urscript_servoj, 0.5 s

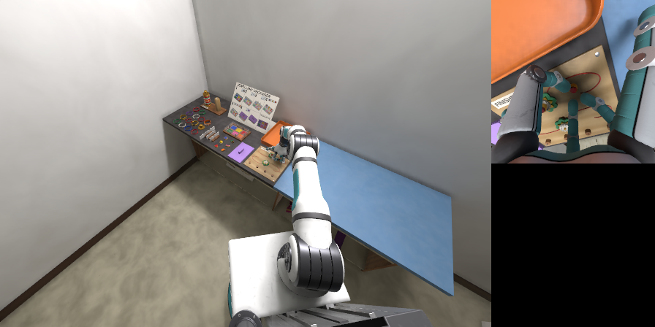R joints 14 77 50 0 52 -159, 739 -171 15, 0 0 -100, -82 58 0, 24, tips 0 -20 133, 113 -36 129, 12 16 133, -12 16 133, -113 -37 129. Torso joints 784. Camera 20 175 916, 62 -8 -78, -14 -99 0
servoj([0.2489, 1.3465, 0.8775, 0.0047, 0.9121, -2.7807])
rq_move(216)
set_thumb([0.000, -0.020, 0.133])
set_index([0.113, -0.036, 0.129])
set_middle([0.012, 0.016, 0.133])
set_ring([-0.012, 0.016, 0.133])
set_little([-0.113, -0.037, 0.129])
set_torso([0.784])

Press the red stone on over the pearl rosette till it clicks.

servoj([0.2482, 1.3714, 0.8589, 0.0046, 0.9046, -2.7800])
rq_move(217)
set_thumb([0.000, -0.019, 0.133])
set_middle([0.011, 0.016, 0.132])
set_ring([-0.011, 0.015, 0.133])
set_little([-0.114, -0.037, 0.128])
